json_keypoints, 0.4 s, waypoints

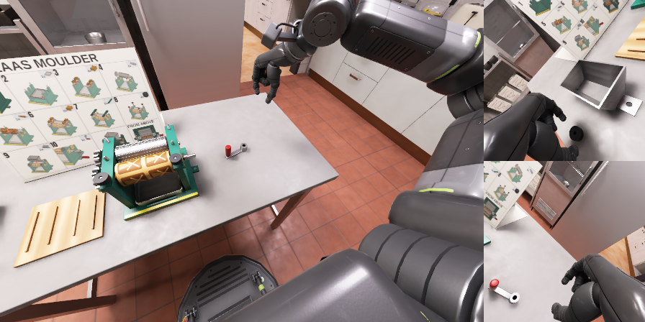R 503 -276 1012, -1 0 -100, 99 16 -1, 21, tips 15 22 124, 15 72 125, 6 44 74, -10 40 66, -21 39 59. L 459 612 849, 0 0 -100, -94 35 0, 28, tips 15 -17 124, 15 -77 125, 6 -43 74, -10 -40 66, -21 -39 60. Base. Camera 141 -32 1264, 53 -29 -80, -40 -91 6
{"right": {"points": [503.8, -276.0, 1131.7, 483.1, -279.0, 1011.9, 523.1, -272.4, 1011.6], "thumb": [14.7, 22.0, 124.2], "index": [15.2, 71.5, 125.3], "middle": [6.2, 43.5, 74.0], "ring": [-10.2, 40.0, 65.7], "little": [-21.2, 39.4, 59.2]}, "left": {"points": [458.9, 612.1, 968.9, 436.4, 620.4, 848.9, 481.5, 603.6, 848.9], "thumb": [15.1, -17.0, 124.4], "index": [15.1, -76.6, 124.9], "middle": [6.3, -43.5, 74.4], "ring": [-9.9, -40.3, 66.3], "little": [-21.4, -39.2, 59.8]}, "base": [0.0, 0.0, 0.000]}

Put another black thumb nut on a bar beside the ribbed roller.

{"right": {"points": [504.1, -274.3, 1131.9, 483.4, -277.6, 1012.0, 523.4, -271.0, 1011.8], "thumb": [14.7, 21.5, 124.8], "index": [15.1, 71.2, 125.3], "middle": [6.1, 43.6, 74.2], "ring": [-10.4, 40.1, 65.9], "little": [-20.8, 39.3, 59.1]}, "left": {"points": [459.2, 611.6, 964.7, 436.7, 619.9, 844.7, 481.9, 603.0, 844.7], "thumb": [15.1, -17.9, 124.4], "index": [15.0, -75.9, 125.0], "middle": [6.3, -44.0, 74.1], "ring": [-10.7, -40.4, 65.9], "little": [-21.0, -38.5, 59.2]}}
